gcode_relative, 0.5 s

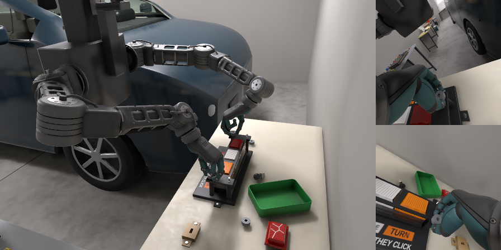R 540 -170 960, 1 0 -100, 98 -22 1, 19, tips 15 28 124, 24 63 126, 6 62 125, -10 40 65. L 538 131 963, -1 0 -100, 94 34 -1, 18, tips 15 -27 124, 24 -59 126, 6 -61 125, -11 -43 55. Base. Camera 770 -866 1517, -36 82 -45, 93 37 -6

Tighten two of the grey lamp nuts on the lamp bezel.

T1 G91 G1 X0.2 Y0.4 Z-0.6 A0.5 B0.2 C-42.1 S2.1
T1 M100 (thumb) 3.6 4.7 -3.0
T1 M100 (index) -0.5 -3.5 -1.5
T1 M100 (middle) -0.2 -2.8 -1.6
T1 M100 (ring) 0.0 0.1 -3.8
T2 G91 G1 X0.0 Y0.0 Z0.0 A0.0 B0.0 C0.0 S2.6
